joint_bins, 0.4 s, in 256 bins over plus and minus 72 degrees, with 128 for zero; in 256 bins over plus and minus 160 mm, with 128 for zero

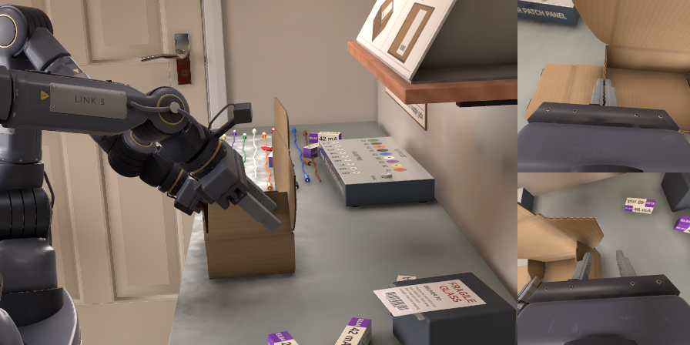R joints -3 5 18 108 -40 36 43, 508 -150 116, 67 12 -74, -1 -98 -17, 46. L joints -62 16 -36 128 -104 27 115, 479 100 36, 82 -1 -58, -1 -100 1, 2. Torso joints 288. Base. Camera 402 -1260 483, 8 96 -26, 99 -10 -5

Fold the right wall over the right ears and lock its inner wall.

102 138 118 126 103 142 150 130 128 128 128 128 129 128 127 0 127 128 128 128
